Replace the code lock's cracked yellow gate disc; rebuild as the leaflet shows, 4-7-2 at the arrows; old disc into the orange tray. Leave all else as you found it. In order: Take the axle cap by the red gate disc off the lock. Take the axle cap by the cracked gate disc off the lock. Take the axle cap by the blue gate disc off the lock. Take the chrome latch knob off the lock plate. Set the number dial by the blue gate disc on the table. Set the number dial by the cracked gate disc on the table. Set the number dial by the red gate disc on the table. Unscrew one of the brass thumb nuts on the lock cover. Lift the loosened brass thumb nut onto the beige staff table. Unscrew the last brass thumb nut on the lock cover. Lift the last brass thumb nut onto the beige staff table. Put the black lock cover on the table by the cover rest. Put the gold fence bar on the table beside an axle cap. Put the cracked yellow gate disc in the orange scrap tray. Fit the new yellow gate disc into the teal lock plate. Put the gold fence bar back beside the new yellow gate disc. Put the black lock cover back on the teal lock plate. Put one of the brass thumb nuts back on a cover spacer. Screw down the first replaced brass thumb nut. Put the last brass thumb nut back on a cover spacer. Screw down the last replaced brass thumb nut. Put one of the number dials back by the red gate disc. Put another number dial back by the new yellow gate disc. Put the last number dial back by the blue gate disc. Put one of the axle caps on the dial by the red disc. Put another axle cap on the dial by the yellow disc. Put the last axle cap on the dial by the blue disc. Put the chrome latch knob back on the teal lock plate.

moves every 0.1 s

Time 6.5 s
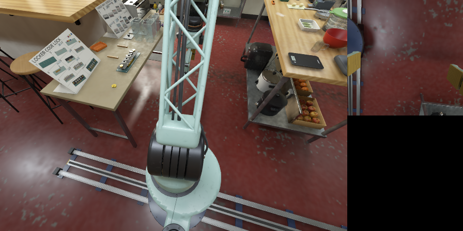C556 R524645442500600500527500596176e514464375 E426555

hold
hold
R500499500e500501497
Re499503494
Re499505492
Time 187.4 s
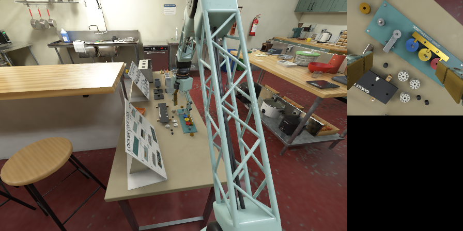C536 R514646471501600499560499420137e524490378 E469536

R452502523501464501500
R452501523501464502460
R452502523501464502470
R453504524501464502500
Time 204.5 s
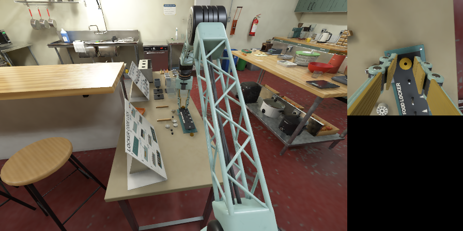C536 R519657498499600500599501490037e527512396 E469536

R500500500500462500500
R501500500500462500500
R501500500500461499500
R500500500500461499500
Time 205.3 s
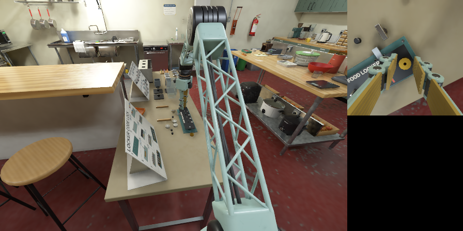C536 R520657498500600500545500589037e527512397 E469536

R500501500500461500500
R500500500500462500500
R500500500500462500500
R500500500500461500500
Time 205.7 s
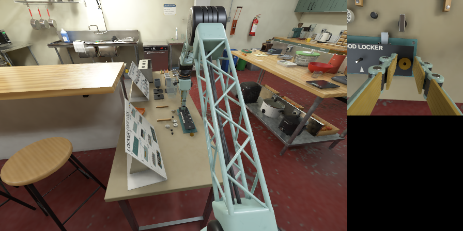C536 R520657498500600500487500599037e527512397 E469536

R500500500500461500500
R500500500500461500500
R500500500500461500500
R500500500500461500500
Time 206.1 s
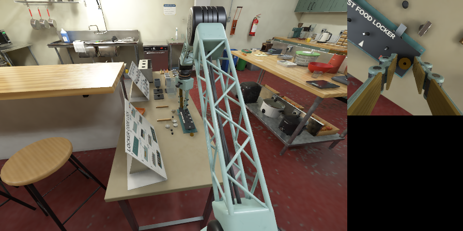C536 R520657498500600500433500574037e527512397 E469536

R500500500500461500500
R500500500500472500500
R500500500500488500500
hold
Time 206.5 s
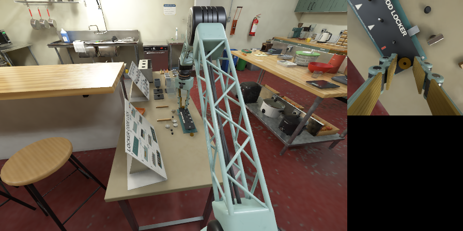C536 R520657498500600500412500547037e527512397 E469536

R500500500500501500463
hold
R500500500500500500500
hold
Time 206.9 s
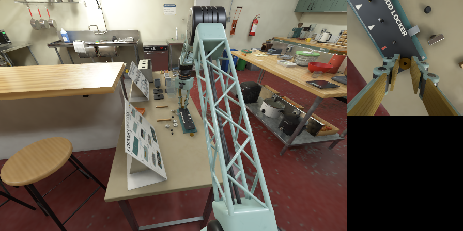C536 R520657498500600500412500548024e527512397 E469536

hold
hold
R500499500500517500500
R500499500500534500500
